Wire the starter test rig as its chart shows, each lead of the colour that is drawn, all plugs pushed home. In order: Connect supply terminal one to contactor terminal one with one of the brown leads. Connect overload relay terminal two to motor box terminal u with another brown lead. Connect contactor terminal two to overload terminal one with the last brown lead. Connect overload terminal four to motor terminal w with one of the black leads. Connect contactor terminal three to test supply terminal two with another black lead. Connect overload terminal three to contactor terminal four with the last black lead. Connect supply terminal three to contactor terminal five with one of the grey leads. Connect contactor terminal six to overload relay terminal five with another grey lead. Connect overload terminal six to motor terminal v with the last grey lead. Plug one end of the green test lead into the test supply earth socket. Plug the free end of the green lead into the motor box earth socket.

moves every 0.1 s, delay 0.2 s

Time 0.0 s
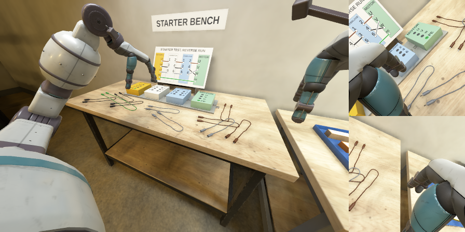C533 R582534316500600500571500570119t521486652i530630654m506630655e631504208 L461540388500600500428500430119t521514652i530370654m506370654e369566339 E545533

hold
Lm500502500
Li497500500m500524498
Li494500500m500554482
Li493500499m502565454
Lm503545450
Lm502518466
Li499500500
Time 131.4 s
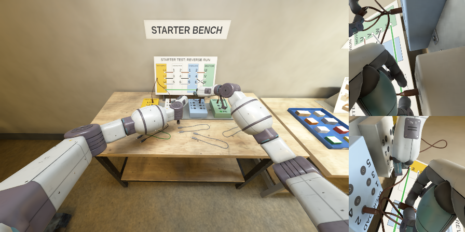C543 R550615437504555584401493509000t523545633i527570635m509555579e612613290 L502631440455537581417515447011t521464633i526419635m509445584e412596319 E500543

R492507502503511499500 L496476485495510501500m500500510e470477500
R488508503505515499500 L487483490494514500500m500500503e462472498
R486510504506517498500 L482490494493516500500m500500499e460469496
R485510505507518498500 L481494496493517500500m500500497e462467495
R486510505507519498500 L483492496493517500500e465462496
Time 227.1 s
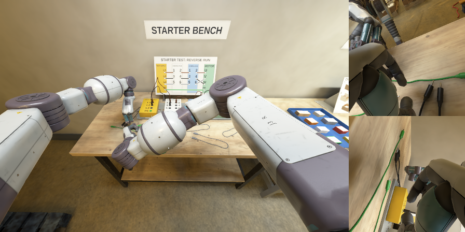C543 R452632366547542578415496553011t524536633i526581636m508554593e547556336 L422642395495600499477500597012t524465633i526419636m509445593e391562323 E500543

L491505498500483500500i500505500e488503493
L491505497500481499500i500505500e486502492
L491505497501480499500i500505500
L491505497501480500500t500498500i500504500
L491506498500480500500t500497500
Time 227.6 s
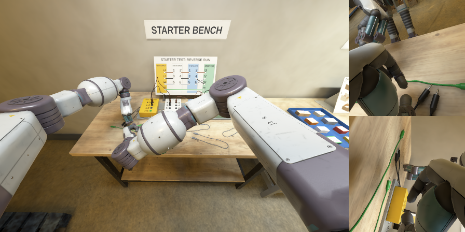C543 R452632366547542578415496553011t524536633i526581636m508554593e547556336 L418644394495600497454500589004t524460633i526425636m509445593e387563320 E500543

L490506498500480500500t500496500
L491506498500481499500t501500500i500502499
L491505498501483499500t501498499i501504498m500500498e481501487
L494505498501487499500t500498500i500500499m499500500
L496505498501492500500t500497499i500501499m500500499
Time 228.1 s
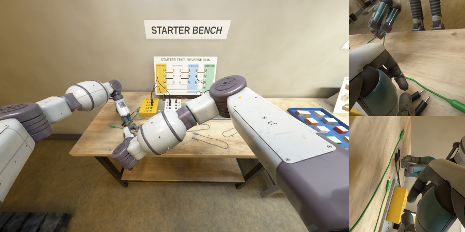C543 R452632366547542578415496553011t524536633i526581636m508554593e547556336 L414647393496600496427500568000t524457633i527429635m509445593e378566314 E500543

L499506499500496500500t500499500i500498501m500500501
L499507500
L500508500
L500507501
L500507500
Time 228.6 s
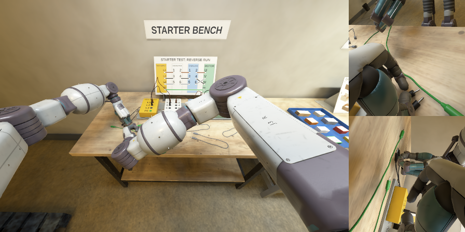C543 R452632365547542578415496553011t524536633i526581636m508554593e547556336 L412650392497600496420500559000t525455633i527429635m509445593e374567311 E500543

L500506500
L500505500t500500501
Li499500500
Lt499501501
hold
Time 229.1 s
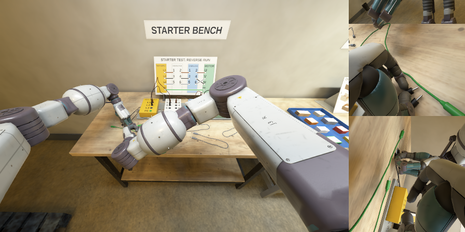C543 R452632366547542578415496553011t524536633i526581636m508554593e547556336 L412652393497600496420500559000t525455632i527428635m509445593e375568312 E500543

Lt499501502i500501500
L501504497
L503504493
L504504490
L504504489i500501500
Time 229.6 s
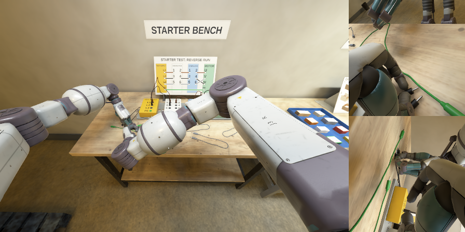C543 R452632365547542578415496553011t524536633i526581636m508554593e547556336 L412652392496600496420499560000t524455633i527428636m509445593e375568311 E500543

L504501490t501501501
L504498491
L503491493t502503500i500497500
L502484496t501506499i499493500e494490497
L501482499t500507499i499492500
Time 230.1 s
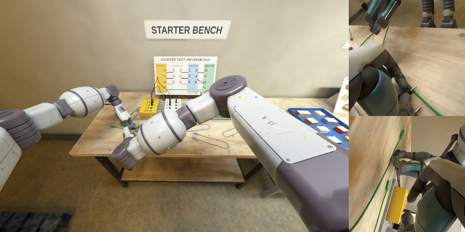C543 R452632365547542578415496553011t524536633i526581636m508554593e547556336 L415652387496600496420499560000t524457635i527429636m509445593e371568308 E500543

hold
hold
hold
hold
hold
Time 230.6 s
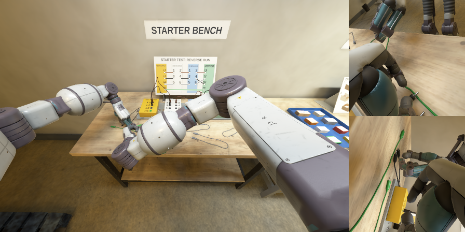C543 R452632366547542578415496553011t524536633i526581636m508554593e547556336 L415647386497600496420500560010t524464634i526420636m509445593e369565307 E500543

hold
L501499500
hold
hold
hold
L500482502500499500500
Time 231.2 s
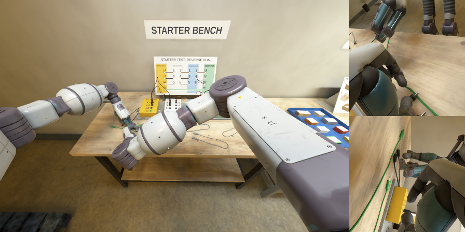C543 R452632366547542578415496553011t524536633i526581636m508554593e547556336 L415646386497600496420500560011t524464634i526420636m509445593e369565307 E500543

L500463505500498500500
L499447508501497500500e493476500
L499445508500497500500e496475502
L499442509500497500500e498475503
L499445511499497500500e502478505
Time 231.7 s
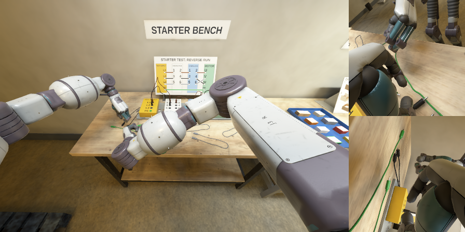C543 R452632366547542578415496553011t524536633i526581636m508554593e547556336 L415634388497600496418500558011t524464634i526420636m509445593e367560307 E500543

L498463520499497500500e512485513
L497486528499497500500e522494520
L498512525e523505518
L499528516500498500500e516511510
L499538508
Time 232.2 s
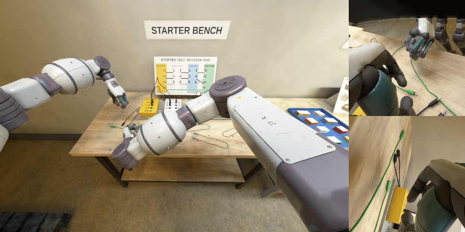C543 R452632365547542578415496553011t524536633i526581636m508554593e547556336 L414613398498600495415500553011t524464634i526420636m509445593e371551311 E500543

L498539505501498500500
L499538505501498501500
L500538506501498501500
L500537506e513514506
L500534505500498500500
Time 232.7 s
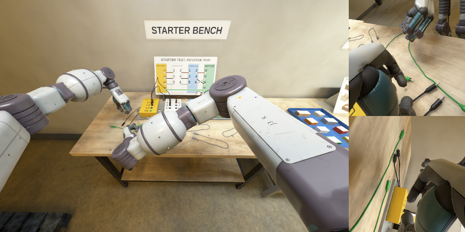C543 R452632366547542578415496553011t524536633i526581636m508554593e547556336 L414631402497600495413500550011t524464634i526420636m509445593e378559315 E500543

L499520504
L499508501
hold
hold
hold
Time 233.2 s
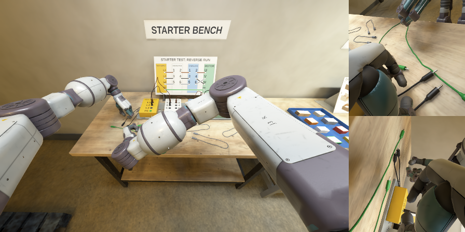C543 R452632365547542578415496553011t524536633i526581636m508554593e547556336 L414642404498600495412500548011t524464634i526420636m509445593e383565317 E500543

L497501497500495500500
L493503494500488500500
L489504491501483500500
L488503490501481500500
L487503489501481499500e467499474
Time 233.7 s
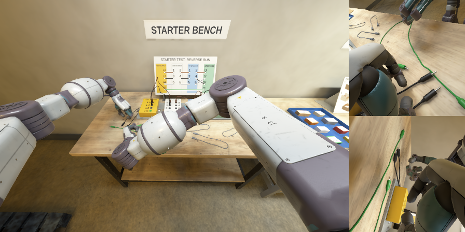C543 R452632366547543578415496553011t524536633i526581636m508554593e547556335 L412643402497600495408500539011t524464634i526420636m509445593e379565315 E500543

L488505489500481499500e470498474
L491509492500484499500
L494514494500489500500
L496519497501494500500
L498521499
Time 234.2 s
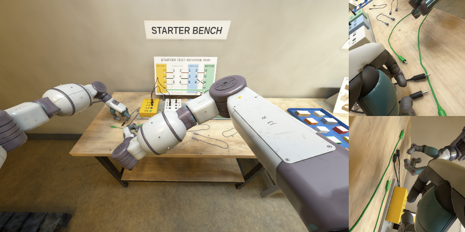C543 R452632366547542578415496553011t524536633i526581636m508554593e547556336 L407646398499600495400500510011t524464634i526420636m509445593e365565303 E500543

L500518500
L501512500
L500506500
Li500499500
hold
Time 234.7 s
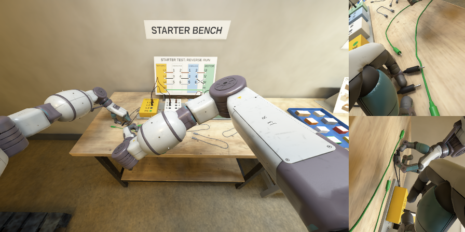C543 R452632366547542578415496553011t524536633i526581636m508554593e547556336 L406654397499600495400500506010t524464633i526421635m509445593e364569301 E500543

hold
Li499499501
Lt500497500i500502501
L500501500t500495500i500504501
hold
L499501500t500497500i500504501
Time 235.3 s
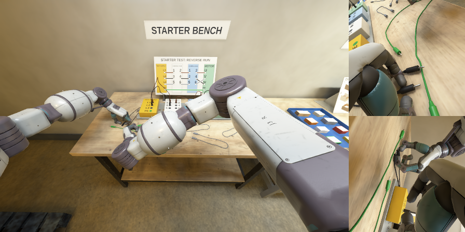C543 R452632366547542578415496553011t524536633i526581636m508554593e547556336 L406654397499600495400500506009t524462633i526421635m509445593e364570302 E500543

Li500504500
Lt500498500i500504500
Lt500497500i501504500
Lt500496500i500504501
Lt500500499i500501500
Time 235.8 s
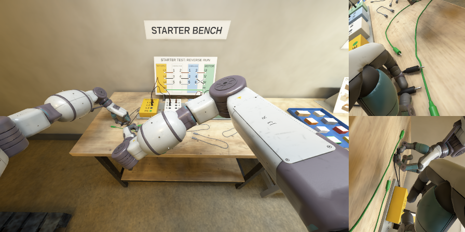C543 R452632366547542578415496553011t524536633i526581636m508554593e547556336 L406654397499600495400500506001t524458633i527427635m509445593e364570301 E500543

Lt501497498i501503498m500500497
Lt501493496i501506496m500501496
Lt501491496i501507496m500500496
Li501508497m500500496
Lt501492497m500500496
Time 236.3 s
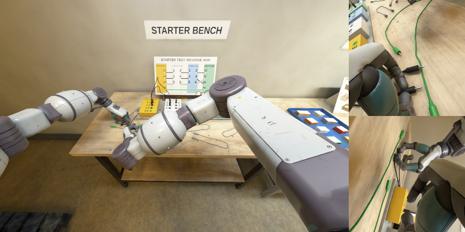C543 R452632366547542578415496553011t524536633i526581636m508554593e547556336 L406654397499600495400500506000t524456633i527429634m509445590e364570301 E500543

Lm500500496
L500500500t501491496i502508496m500500496
L500493500i502509496m500500496
L500483500
L500468498500498500500m500499497e488483494
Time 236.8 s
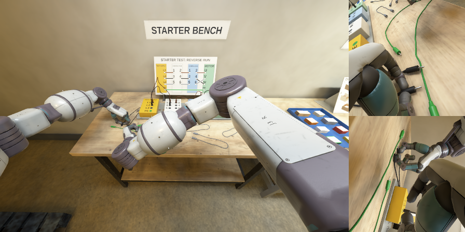C543 R452632366547542578415496553011t524536633i526581636m508554593e547556336 L406654397499600495400499506000t524455632i528429635m509445583e364570301 E500543

L501458495500495500500e483478490
L501450493499493500500e480476486
L502445492499493499500e481476484
L502444490499492499500e480476482
L503442488500492499500e480475480
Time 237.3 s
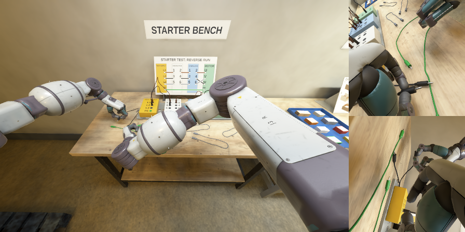C543 R452632366547542578415496553011t524536633i526581636m508554593e547556336 L406634395499600495400499499000t524455632i528430635m509444580e358561297 E500543

L504444484499492499500e481477479
L505445481499492499500e482479478
L505446479499492500500e482480476
L505446478499492500500e483481476
L505447478499493499500e485482477
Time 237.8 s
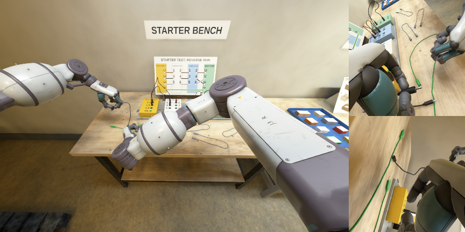C543 R452632366547542578415496553011t524536633i526581636m508554593e547556336 L408606387501600494401500485000t524455632i528430635m509444579e348549287 E500543

L506447478499493499500e487483478
L510447479499492499500e490483482
L517449480499491500500e493484487
L529455485499491500500e497486494
L540463489499491499500e503487505
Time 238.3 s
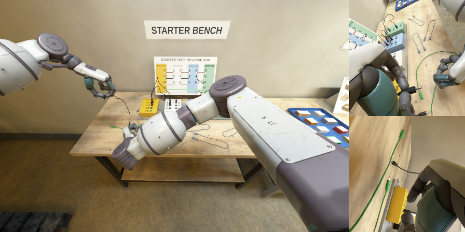C543 R452632366547542578415496553011t524536633i526581636m508554593e547556336 L411582377502600494404500473000t524455632i528430635m509444579e340540276 E500543

L549472495499492499500e507488512
L554478498500493499500e511489518
L556482500500493499500e514489522
L555482500500492499500e515487522
L553484499500492500500t502492497i501509495m500500499
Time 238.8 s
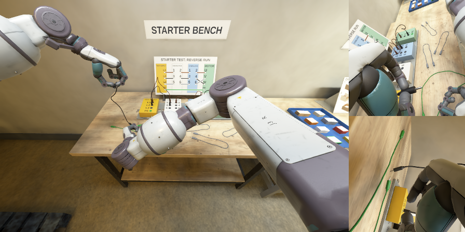C543 R452632366547542578415496553011t524536633i526581636m508554593e547556336 L434563371503600493409500458000t524455632i528430635m509444579e342533279 E500543

L548485499500493500500
L537488500500495499500
L526492500500497499500
L519494500501498499500
L517494500501498499500e507491507
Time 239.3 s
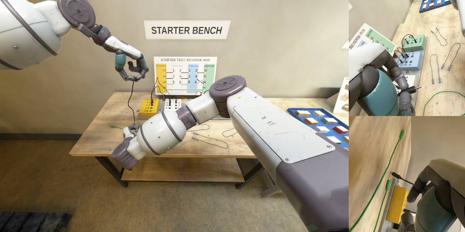C543 R452632366547542578415496553011t524536633i526581636m508554593e547556336 L458556371504600492415499448000t525456633i527430635m509444579e350527290 E500543

L517494500500497499500e507491507
L516494499500497500500
L511497499
hold
hold
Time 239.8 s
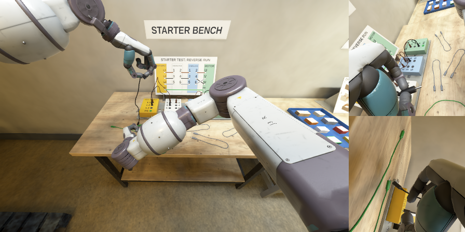C543 R452632365547542578415496553011t524536633i526581636m508554593e547556336 L466553371504600493417500444000t525456633i527430635m509444579e354524294 E500543

hold
L500500500
hold
hold
hold
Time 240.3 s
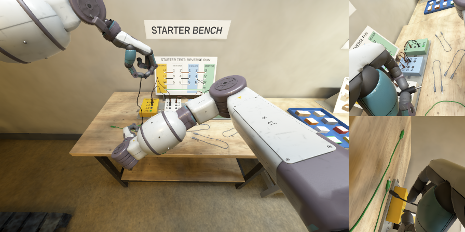C543 R452632366547542578415496553011t524536633i526581636m508554593e547556336 L467553371505600493417500444000t525456633i527430635m509444579e355524295 E500543

hold
hold
hold
hold
hold
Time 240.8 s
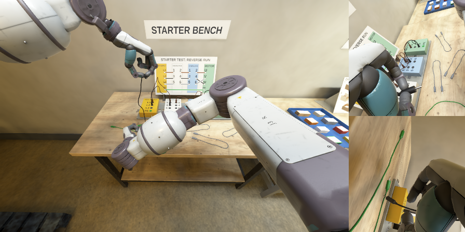C543 R452632366547542578415496553011t524536633i526581636m508554593e547556336 L467553371505600493417500444000t525456633i527430635m509444579e355524295 E500543

hold
hold
hold
hold
hold
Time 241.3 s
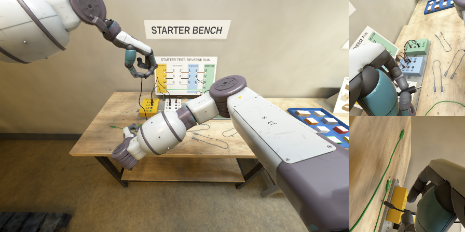C543 R452632366547542578415496553011t524536633i526581636m508554593e547556336 L467553371505600493417500444000t525456633i527430635m509444579e355524295 E500543

hold
hold
hold
hold
hold
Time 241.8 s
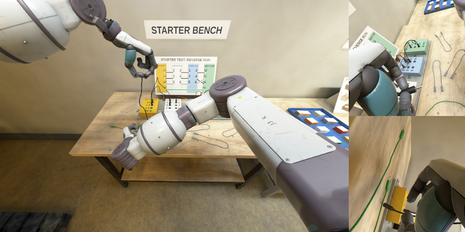C543 R452632366547542578415496553011t524536633i526581636m508554593e547556336 L467553371505600493417500444000t525456633i527430635m509444579e355524295 E500543

hold
hold
hold
hold
hold
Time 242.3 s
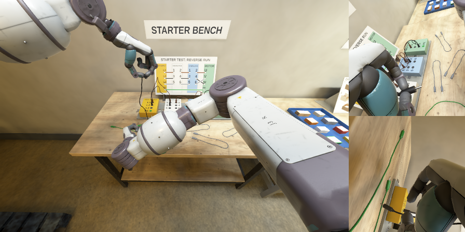C543 R452632366547542578415496553011t524536633i526581636m508554593e547556336 L467553371505600493417500444000t525456633i527430635m509444579e355524295 E500543

hold
hold
hold
hold
hold
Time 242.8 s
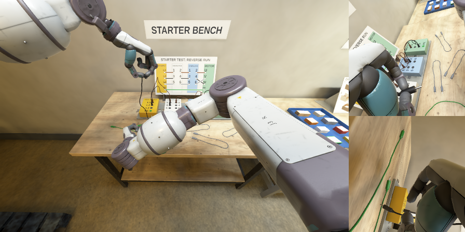C543 R452632366547542578415496553011t524536633i526581636m508554593e547556336 L467553371505600493417500444000t525456633i527430635m509444579e355524295 E500543

hold
R499507512e509517498 L493500507
R499513523e512525496 L486500513
R500519532e509521497 L482501518
R500518534e503509498 L483500517
R500520533e504513497 L489501511
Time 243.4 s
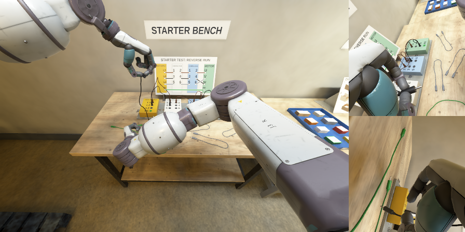C543 R452634369547542578415496553011t524536633i526581636m508554593e549562335 L465553373505600493417500444000t525456633i527430635m509444579e355524295 E500543

R502518531501499501500e510523495
R506516526e513523495
R509514521e511514497
R507507514
R503504505 L499500500
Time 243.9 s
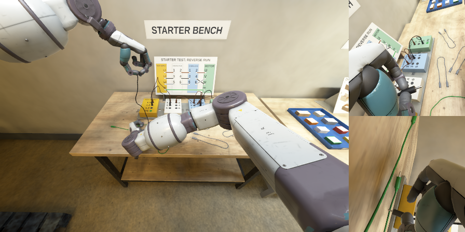C543 R453644385547542578416495553011t524536633i526581636m508554593e553570333 L460553378505600493417500444000t525456633i527430635m509444579e355525295 E500543

hold
hold
hold
R504500504
R507500508499501499500t500502500i500498500
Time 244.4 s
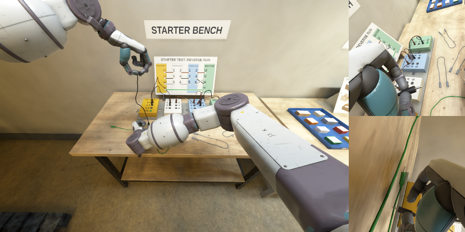C543 R455646389546542578415495553011t524536633i526581636m508554593e554571333 L460553378505600493417500444000t525456633i527430635m509444579e355525294 E500543

R507500510t500501500i500499500
R503500509500500500500t500503499i500497499m500500498
R501500505t500501500i500498500m500500499 Lt500492497i502510494
Ri500499500m500500501
Rt500502499i500496499m500500499
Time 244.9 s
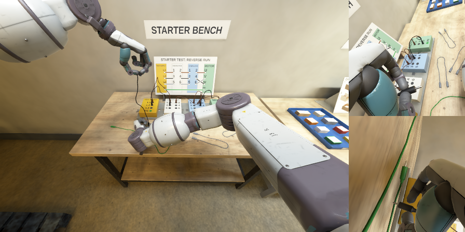C543 R457646392547542578416496553009t524538633i526579635m508554593e556571333 L460553378505600493417500444000t525456633i527430635m509444579e354525294 E500543

Rt500499500i500498500m500500501
Rt500503500i501496500
Rt500504501i501496501
Ri501495500
Rt500504500i500495500
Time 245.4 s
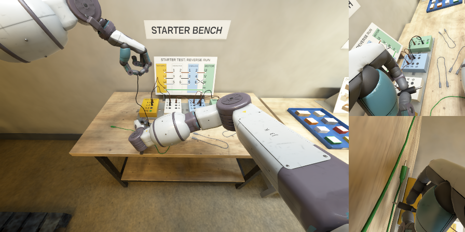C543 R457646392547542578415496553005t524539633i527575635m508554593e556571333 L460553378505600493417500444000t524456633i527430635m509444579e354525295 E500543

Rt500501499i500498499m500500499
Rt501504497i501495497m500500497
Rt501508496i501492495m500499496
Rt501508496i501492495m500500496
Rt501509497i502491496m500500496
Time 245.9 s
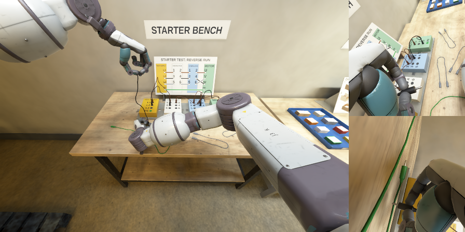C543 R457646392547542578415496553000t524542633i527572636m508554593e556571333 L460553378505600493417500444000t524456633i527430635m509444579e354525295 E500543

Rm500500496
Rm500500496
Rm500500496
hold
Ri501491495m500500496
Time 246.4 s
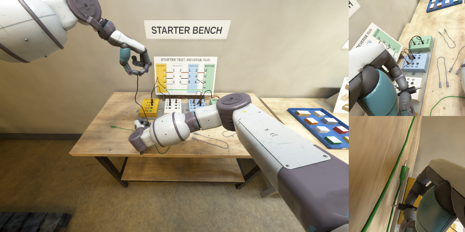C543 R457646392547542578415496553000t523544632i528570635m508554586e556571333 L460553378505600493417500444000t524456633i527430635m509444579e354525295 E500543

hold
R500499500
Rm500502498
hold
hold
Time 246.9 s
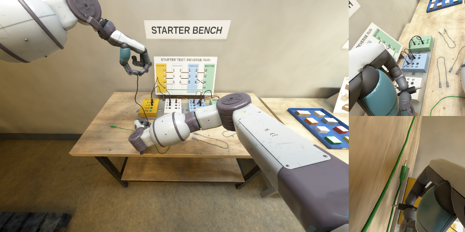C543 R457646392547542578415496553000t523544632i527570635m509554580e556571333 L460553378505600493417500444000t524456633i527430635m509444579e354525295 E500543

R502493501t503509496i502490495 L504507513505502501500t501491497i502511493
R506485502t503511495i502489494e507487503 L508515526511505503500t502490496
R517479507t503512495i503488493e518481503 L511523536515507505500t502489496i503512493
R529478512e528479502 L513525539517507505500
R539478516e538480500 L514527540517507505500i502513492
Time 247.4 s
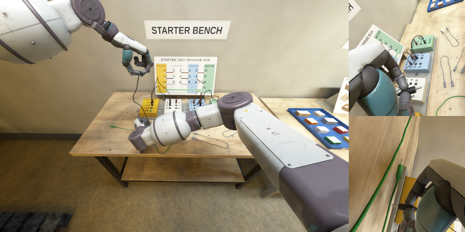C543 R457644393547542578415495553000t524544632i527570635m508556579e557569334 L461555381504600497416502446000t524456633i527430635m509444579e356526297 E500543

R544480517e542480498 L514528538518507505500
R547482518501500500500e543481496 L514529532517507505500
R548484519e543482494 L514529527516507504500
R549487519501501500500e543484492 L515530521515506504500
R550488520e542485489 L516530518514506503500
